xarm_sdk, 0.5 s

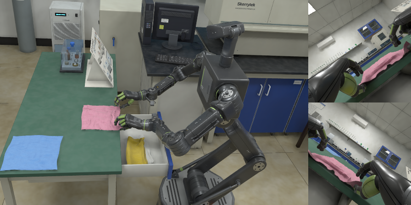R 547 -192 834, 74 15 -66, 65 14 75, 24, tips 15 28 124, 24 67 125, 6 67 125, -10 40 66, -21 39 59. L 548 -1 827, 75 -18 -64, -63 13 -77, 29, tips 14 -24 124, 24 -67 125, 6 -67 125, -10 -40 66, -21 -39 59. Base. Camera 614 1409 1918, -15 -82 -55, -99 11 9
right.set_servo_cartesian([546.6, -191.7, 834.0, 131.3, 0.0, 101.8])
right.set_gripper_position(208)
right.move_thumb(15.1, 28.1, 123.6)
right.move_index(23.6, 66.5, 124.7)
right.move_middle(6.1, 66.7, 124.8)
right.move_ring(-9.9, 40.0, 66.2)
right.move_little(-20.9, 39.2, 59.4)
left.set_servo_cartesian([548.2, -0.9, 827.4, -129.8, -1.0, -102.8])
left.set_gripper_position(252)
left.move_thumb(13.9, -23.8, 124.5)
left.move_index(23.7, -67.1, 125.5)
left.move_middle(6.4, -67.5, 125.3)
left.move_ring(-9.6, -40.5, 65.7)
left.move_little(-21.2, -39.3, 59.4)
base.move(0.0, 0.0, 0.0)

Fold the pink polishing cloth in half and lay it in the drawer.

right.set_servo_cartesian([547.9, -191.9, 832.9, 131.4, 0.0, 101.8])
right.set_gripper_position(179)
right.move_thumb(15.0, 31.9, 124.5)
right.move_index(23.6, 64.5, 125.9)
right.move_middle(6.1, 63.5, 125.9)
right.move_ring(-9.9, 40.0, 65.6)
right.move_little(-21.0, 39.2, 59.5)
left.set_servo_cartesian([550.9, -0.6, 826.4, -129.5, -1.0, -102.8])
left.set_gripper_position(100)
left.move_thumb(15.2, -28.8, 123.9)
left.move_index(23.7, -62.2, 125.5)
left.move_middle(6.4, -62.5, 125.3)
left.move_ring(-9.7, -40.8, 65.2)
left.move_little(-20.7, -39.3, 58.8)
base.move(0.3, -0.1, 0.0)
